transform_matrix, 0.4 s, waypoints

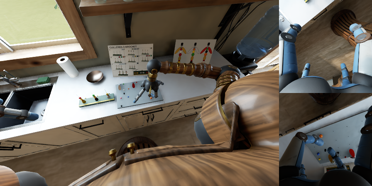R 472 -224 102, 1 0 -100, 95 32 1, 25, tips 0 -22 163, 146 0 158, 0 23 163, -146 0 158. L 264 359 484, 0 0 -100, 15 -99 0, 195, tips 0 110 179, 110 0 179, 0 -110 179, -110 0 179. Base. Camera 100 -21 749, 52 -17 -84, -30 -95 0
right matrix: -0.316 0.949 0.006 0.472 0.949 0.316 0.002 -0.224 0.000 0.006 -1.000 0.102; gripper: 0.025; thumb: 0.000 -0.022 0.163; index: 0.146 0.000 0.158; middle: 0.000 0.023 0.163; ring: -0.146 0.000 0.158
left matrix: 0.989 0.146 -0.001 0.264 0.146 -0.989 -0.002 0.359 -0.001 0.001 -1.000 0.484; gripper: 0.195; thumb: 0.000 0.110 0.179; index: 0.110 0.000 0.179; middle: 0.000 -0.110 0.179; ring: -0.110 0.000 0.179
base: 0.000 0.000 0.000

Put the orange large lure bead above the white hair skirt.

right matrix: -0.311 0.950 0.003 0.466 0.950 0.311 -0.003 -0.247 -0.003 0.002 -1.000 0.084; index: 0.145 0.000 0.158; middle: 0.000 0.022 0.163; ring: -0.146 0.000 0.157
left matrix: 0.989 0.146 -0.001 0.265 0.146 -0.989 -0.001 0.359 -0.001 0.001 -1.000 0.485
